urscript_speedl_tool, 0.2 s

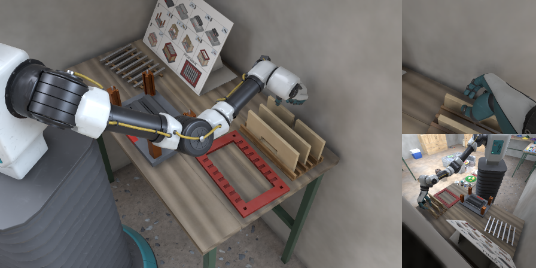R 273 938 961, -18 95 25, 81 0 58, 22, tips 15 28 124, 24 65 125, 6 65 125, -10 40 66, -21 39 59. Base. Camera 1071, 0 76 65, 100 0 0

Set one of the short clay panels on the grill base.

speedl(in_tool([0.000, 0.002, 0.001, 0.00, 0.00, 0.00]), a=5)
rq_move(198)
set_thumb([0.000, 0.000, 0.000])
set_index([0.000, 0.000, 0.000])
set_middle([0.000, 0.000, 0.000])
set_ring([0.000, 0.000, 0.000])
set_little([0.000, 0.000, 0.000])
set_base([0.000, 0.000, 0.00])
